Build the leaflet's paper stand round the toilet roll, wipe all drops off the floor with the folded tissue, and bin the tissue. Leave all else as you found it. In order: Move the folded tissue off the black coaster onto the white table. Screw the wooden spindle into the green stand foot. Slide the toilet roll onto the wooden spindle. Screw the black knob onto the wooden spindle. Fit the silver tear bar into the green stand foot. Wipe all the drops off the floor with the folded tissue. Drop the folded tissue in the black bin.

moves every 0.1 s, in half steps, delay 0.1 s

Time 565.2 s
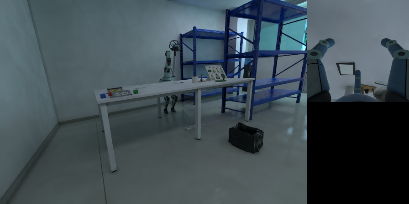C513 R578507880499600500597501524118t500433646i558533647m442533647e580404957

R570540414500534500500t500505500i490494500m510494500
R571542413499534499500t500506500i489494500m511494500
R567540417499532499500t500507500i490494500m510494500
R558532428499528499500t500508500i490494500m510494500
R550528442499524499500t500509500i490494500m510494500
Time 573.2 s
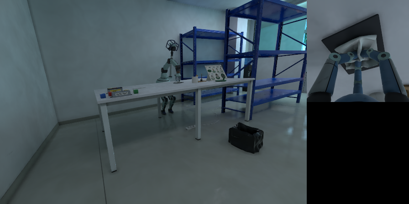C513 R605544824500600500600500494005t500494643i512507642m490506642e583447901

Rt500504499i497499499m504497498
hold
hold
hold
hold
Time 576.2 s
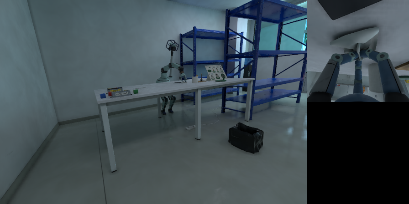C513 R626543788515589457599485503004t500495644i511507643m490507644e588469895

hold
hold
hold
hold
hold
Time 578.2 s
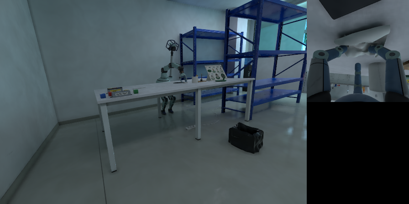C513 R625542788515589457599484503059t500462646i532519646m468519647e588468895

Ri507502501
R501502501
R501494501i507501501
R500478500
R497456506
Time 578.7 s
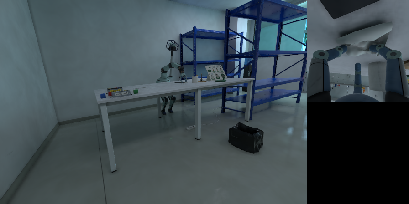C513 R626540788515589458599484503063t500462646i537520647m468519647e588467895

R492430518i497499500
R481422543506496503500i495499499
R467432573515490507500
R457444594521486510500
R452452603521486510500
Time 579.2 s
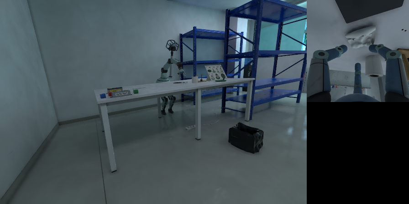C513 R619523802514593465599488508061t500462646i534520646m468519647e584441904

R451458608521486510500
R451460608522486512500
R451462608522486512500
R451462608522486512500
R454462605521488510500
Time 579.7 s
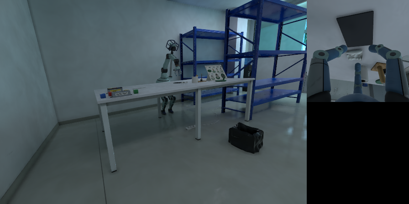C513 R605512832507598483598496519060t500462646i533520646m468519647e578419920

R457464597521488510500
R461470584518490510500
R467474570515492507500
R475480555513492505500
R484486538510494504500
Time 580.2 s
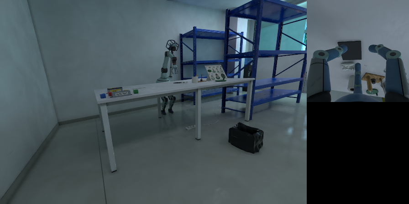C513 R595504853502600497596499527060t500462646i533520646m468519647e574408933

R491492522
R496498510
hold
hold
hold
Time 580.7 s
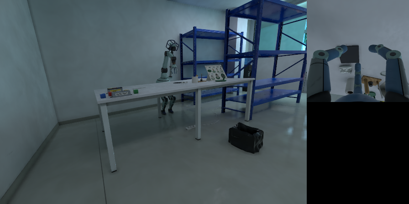C513 R594503856500600499596500529060t500462646i533520646m468519647e574407935

B499500498
B498498493
B496495485
B493492477
B490490469
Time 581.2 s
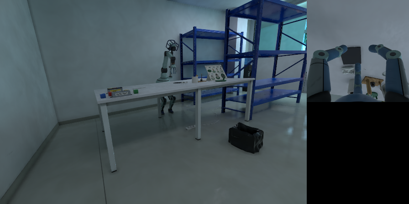C513 R587503855500600499597500525060t500462646i533520646m468519647e570407935

B487488462
B485486455
B483484448
B482482442
B480481437
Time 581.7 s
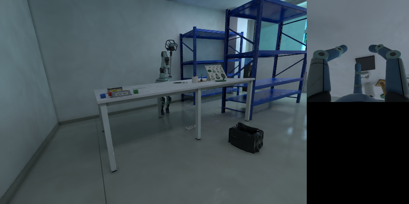C513 R555503857500600499600500507060t500462646i533520646m468519647e552407938

B478479431
B476478427
B475477424
B474477421
B473476418
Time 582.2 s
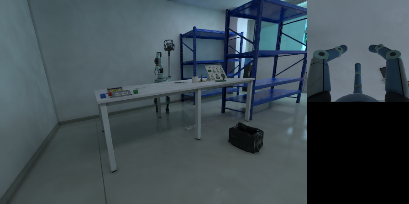C513 R507503871500600499598500479060t500462646i533520646m468519647e527407950

B472475417
B472475417
B473475417
B473475416
B473475418
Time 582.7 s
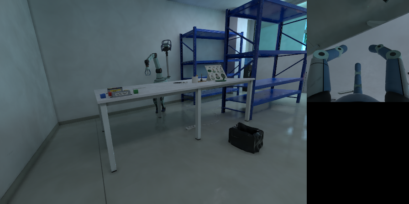C513 R460503902500600499587500450060t500462646i533520646m468519647e503407971

B474476421
B476478425
B477479428
B478479432
B480481438
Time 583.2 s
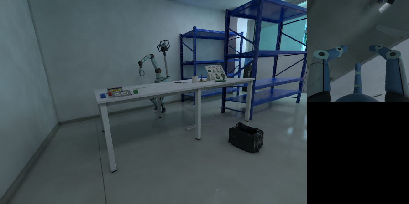C513 R428503941500600500569500428060t500462646i533520646m468519647e488407995

B482483444
B483484449
B486486456
B488488463
B491491470
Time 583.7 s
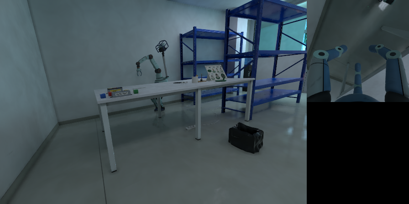C513 R414503971499600500555500417060t500462646i533520646m468519647e483407999

B493493478
B496496486
hold
B502500499
B505499500
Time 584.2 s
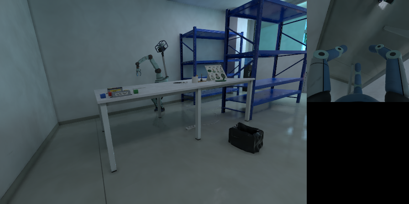C513 R411503978499600500551500414060t500462646i533520646m468519647e482407999

B508498499
R497500500 B512498498
B517498498
B521497498
B524497497
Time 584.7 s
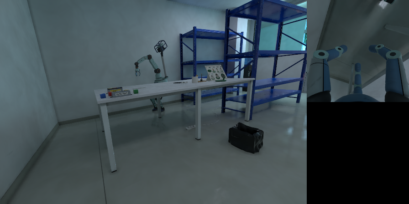C513 R404503974499600500551500414060t500462646i533520646m468519647e475407999

B527496497
B531496496
B534495496
B538495495
B541495495
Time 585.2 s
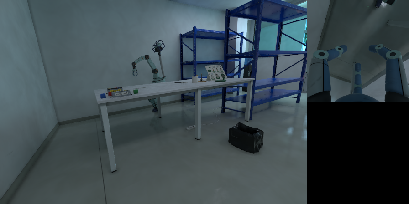C513 R388503967499600500549500413060t500462646i533520646m468519647e460407999

B544494495
B547494495
B550493494
B553493494
B556492493
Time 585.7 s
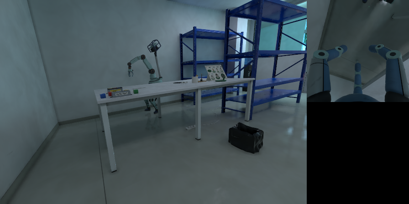C513 R365503955499600500548500412060t500462646i533520646m468519647e437407991

B558492493
B560492493
B563492493
B565491492
B567490492
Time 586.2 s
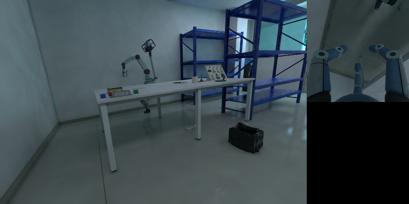C513 R334503941499600500545500411060t500462646i533520646m468519647e408407975

B569490492
B570491492
B571491492
B572490492
B574489491
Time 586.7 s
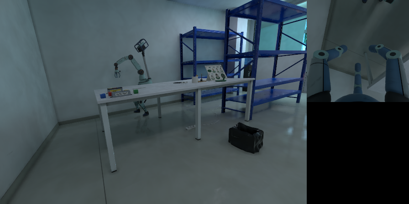C513 R299503927499600500542500409060t500462646i533520646m468519647e373407958

B574490491
B576490491
B576490491
B576489491
B576489491
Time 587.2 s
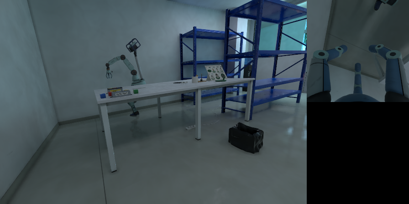C513 R260503912499600500539500408060t500462646i533520646m468519647e335407941

B575489491
B575490491
B576490491
B574490491
B573490491
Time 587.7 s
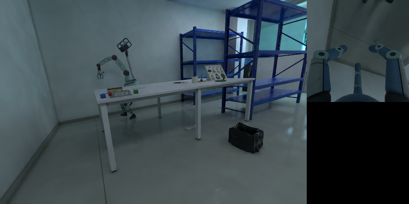C513 R221503899499600500536500407060t500462646i533520646m468519647e297407926

B572490492
B571490492
B570490492
B568491492
B566491492
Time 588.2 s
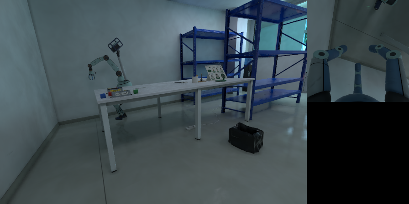C513 R184503888499600500533500406060t500462646i533520646m468519647e261407912

B563491492
B562491493
B560492493
B557493493
B554493494
